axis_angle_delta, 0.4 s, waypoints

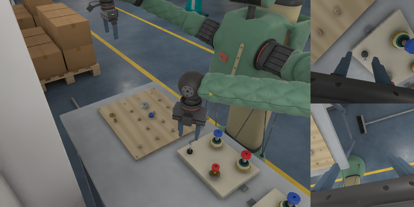R 645 -367 1091, 0 0 -100, 0 -100 0, 110. L 646 296 912, 0 1 -100, -60 80 1, 47. Camera 1048 765 1497, -40 -70 -59, -86 52 -3

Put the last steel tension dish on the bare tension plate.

right position: 0.0 -0.1 0.0; rotation: 0.97 -0.24 0.07 0.1
left position: 0.0 -10.0 -0.9; rotation: -0.01 -0.01 1.00 42.8
